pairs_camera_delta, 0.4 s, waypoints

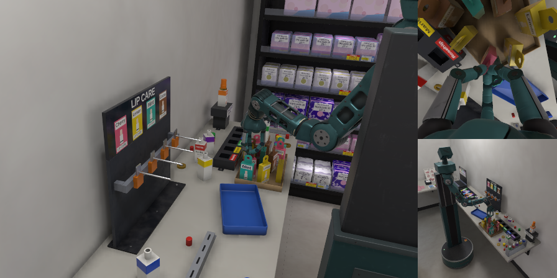R 166 46 1347, -5 91 41, 17 41 -90, 1, tips 0 -10 152, 7 4 151, -7 4 151. Base. Camera 708, 5 -91 -41

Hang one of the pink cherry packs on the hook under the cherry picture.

position x=+2 y=-96 z=-49 rotation rx=-0.1 ry=-0.5 rz=-0.2 grip=-1 thumb thumb_x=+0 thumb_y=+10 thumb_z=-5 index index_x=-5 index_y=-6 index_z=-4 middle middle_x=+5 middle_y=-6 middle_z=-4 | base forward=+0 left=+0 turn_left=+0.0
